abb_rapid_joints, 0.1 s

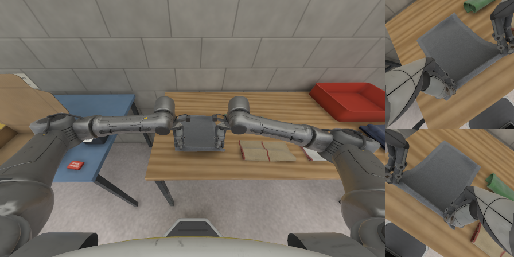R joints 49 50 -59 126 64 -87 77, 495 -126 101, -53 10 -84, 85 10 -52, 0, tips 18 45 134, 25 52 135, 6 56 137, -11 52 132. L joints 58 45 -69 123 64 -83 86, 496 59 99, -52 -10 -85, -85 10 51, 0, tips 17 -44 135, 25 -51 135, 6 -57 137, -11 -52 132. Torso joints 748. Base. Head 0 49. Camera 134 0 644, 66 0 -75, 0 -100 0
T_ROB_R: MoveAbsJ [49.2,50.4,-58.8,125.8,64.4,-87.2,77.4], vmax, fine, tool0;
T_ROB_R: g_MoveTo 0.0;
T_ROB_R: Set_thumb [17.7,45.5,134.3];
T_ROB_R: Set_index [25.3,52.0,135.0];
T_ROB_R: Set_middle [5.9,56.3,136.7];
T_ROB_R: Set_ring [-11.3,51.7,131.8];
T_ROB_L: MoveAbsJ [58.3,44.6,-68.8,123.2,64.3,-83.3,85.6], vmax, fine, tool0;
T_ROB_L: g_MoveTo 0.0;
T_ROB_L: Set_thumb [17.3,-43.8,135.1];
T_ROB_L: Set_index [25.5,-51.0,134.7];
T_ROB_L: Set_middle [6.2,-57.3,137.4];
T_ROB_L: Set_ring [-11.1,-51.5,131.6];
Set_torso [748.5];
Set_base [0.0,0.0,0.0];
Set_head [0.1,48.6];

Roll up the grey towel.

T_ROB_R: MoveAbsJ [48.5,49.8,-59.2,124.6,67.4,-87.5,76.5], vmax, fine, tool0;
T_ROB_R: Set_thumb [22.4,79.9,115.8];
T_ROB_R: Set_index [19.6,32.3,125.1];
T_ROB_R: Set_middle [5.8,44.2,130.0];
T_ROB_L: MoveAbsJ [57.4,44.1,-68.9,121.6,68.0,-83.1,84.0], vmax, fine, tool0;
T_ROB_L: Set_thumb [19.4,-64.5,127.4];
T_ROB_L: Set_index [22.1,-41.7,130.9];
T_ROB_L: Set_middle [5.6,-47.8,132.8];
T_ROB_L: Set_ring [-11.1,-51.5,131.7];
Set_base [0.1,0.0,0.0];
